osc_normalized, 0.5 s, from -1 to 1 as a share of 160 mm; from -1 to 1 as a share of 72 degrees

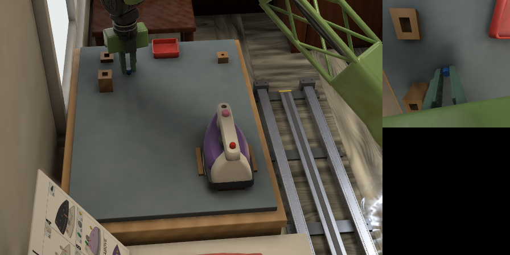R 1017 -140 22, 0 0 -100, -59 -81 0, 16. Base. Camera 70 962 1054, 42 -63 -65, -83 -55 0

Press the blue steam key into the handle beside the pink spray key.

[-0.065, 0.017, 0.430, 0.000, 0.000, 0.000, 0.82, 0.000, 0.000, 0.000]
